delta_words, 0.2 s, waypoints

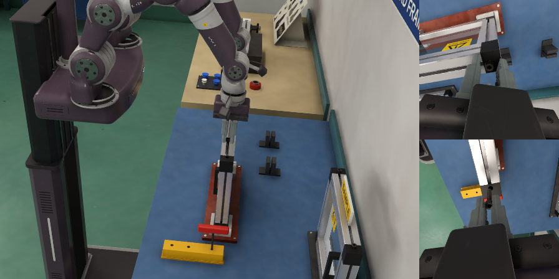R 101 829 1262, -2 100 2, 99 2 -10, 11. L 129 881 1560, 0 100 0, 47 0 88, 26. Base. Camera 1191, 3 55 83, 100 -6 0

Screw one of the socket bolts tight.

R right 1 down 2 tipnear 1 ccw 1 tipright 1 close 11 L right 0 B500500500
